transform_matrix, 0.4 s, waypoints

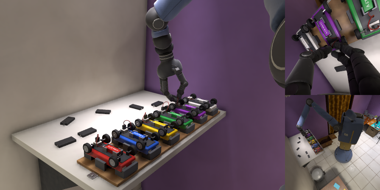R 167 -926 893, -30 -10 -95, 92 25 -32, 0, tips 0 -12 176, 15 10 178, -15 6 177. Base. Camera 356 109 1231, -4 -95 -31, -100 3 3
matrix: -0.268 0.915 -0.301 0.167 0.963 0.249 -0.099 -0.926 -0.016 -0.317 -0.948 0.893; gripper: 0.000; thumb: 0.000 -0.012 0.176; index: 0.015 0.010 0.178; middle: -0.015 0.006 0.177
base: 0.000 0.000 0.000

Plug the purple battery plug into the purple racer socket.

matrix: -0.271 0.944 -0.188 0.166 0.959 0.282 0.030 -0.926 0.082 -0.172 -0.982 0.891; thumb: 0.000 -0.009 0.175; index: 0.015 0.008 0.177; middle: -0.015 0.007 0.177
